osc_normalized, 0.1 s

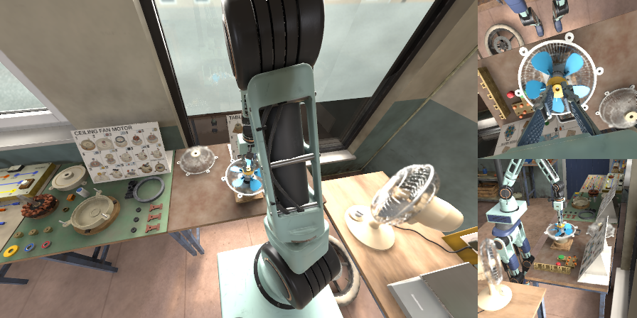R 439 -4 206, 0 0 -100, 0 100 0, 21. Base. Camera -3 121 789, 65 -12 -75, -18 -98 0

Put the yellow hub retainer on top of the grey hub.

[0.000, 0.000, 0.000, 0.000, 0.000, 0.000, 1.00, 0.000, 0.000, 0.000]
